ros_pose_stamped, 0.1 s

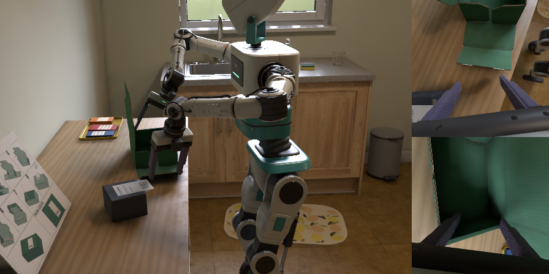R 500 -115 66, 51 13 -85, 86 -14 49, 96. L 462 296 65, 18 -26 -95, -93 -35 -8, 95. Base. Camera 562 1748 727, -15 -93 -35, -98 17 -2
right_pose: {position: {x: 0.4996, y: -0.1153, z: 0.0660}, orientation: {x: 0.716, y: 0.643, z: 0.241, w: 0.127}}
right_gripper: {position: 0.0958}
left_pose: {position: {x: 0.4620, y: 0.2956, z: 0.0648}, orientation: {x: 0.807, y: -0.568, z: 0.151, w: 0.056}}
left_gripper: {position: 0.0947}
base: {forward: 0.0000, left: 0.0000, turn_left: 0.000}

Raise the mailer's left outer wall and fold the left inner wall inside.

right_pose: {position: {x: 0.4988, y: -0.1159, z: 0.0549}, orientation: {x: 0.721, y: 0.646, z: 0.227, w: 0.112}}
right_gripper: {position: 0.0951}
left_pose: {position: {x: 0.4710, y: 0.2835, z: 0.0418}, orientation: {x: 0.803, y: -0.574, z: 0.149, w: 0.062}}
base: {forward: -0.0001, left: 0.0000, turn_left: 0.000}
